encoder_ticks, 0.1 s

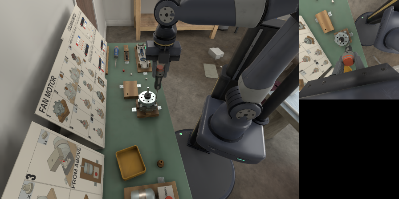R joints 79 5 90 0 84 76, 123 -330 260, 0 -1 -100, -42 91 -1, 30. Torso joints 443. Base. Camera 592 -210 652, -63 -20 -75, -36 93 5
2945,2107,3072,2043,3008,2918,30,443,0,0,2048

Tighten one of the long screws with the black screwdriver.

2945,2114,3086,2046,2991,3044,21,442,0,0,2048
